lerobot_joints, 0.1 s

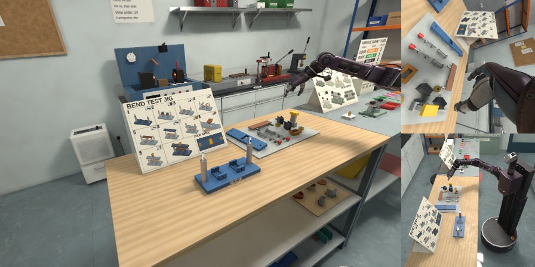R joints 50 80 -32 93 82 -66 -34, 502 -451 201, 23 -33 -92, 82 57 0, 40, tips 13 3 105, 13 74 105, 5 37 62, -9 33 56, -18 32 50. Torso joints 655. Base. Camera 427 623 472, 46 -78 -43, -87 -48 -6
{"j1.pos": 49.7, "j2.pos": 79.9, "j3.pos": -31.7, "j4.pos": 92.8, "j5.pos": 82.3, "j6.pos": -65.8, "j7.pos": -34.0, "grip.pos": 49, "thumb_x.pos": 12.9, "thumb_y.pos": 2.9, "thumb_z.pos": 104.6, "index_x.pos": 13.1, "index_y.pos": 73.8, "index_z.pos": 105.2, "middle_x.pos": 5.3, "middle_y.pos": 36.6, "middle_z.pos": 62.4, "ring_x.pos": -8.6, "ring_y.pos": 33.3, "ring_z.pos": 56.0, "little_x.pos": -18.2, "little_y.pos": 32.5, "little_z.pos": 50.3, "t1.pos": 655.0, "forward.pos": 0.0, "left.pos": 0.0, "turn_left.pos": 0.0}

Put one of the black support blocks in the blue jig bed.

{"j1.pos": 48.4, "j2.pos": 80.3, "j3.pos": -31.9, "j4.pos": 93.1, "j5.pos": 82.4, "j6.pos": -64.1, "j7.pos": -33.9, "grip.pos": 29, "thumb_x.pos": 12.8, "thumb_y.pos": 15.9, "thumb_z.pos": 104.6, "index_x.pos": 13.1, "index_y.pos": 61.8, "index_z.pos": 105.2, "middle_x.pos": 5.3, "middle_y.pos": 36.6, "middle_z.pos": 62.3, "ring_x.pos": -8.6, "ring_y.pos": 33.4, "ring_z.pos": 56.4, "little_x.pos": -18.0, "little_y.pos": 32.5, "little_z.pos": 50.3, "t1.pos": 655.0, "forward.pos": 0.0, "left.pos": 0.0, "turn_left.pos": 0.0}
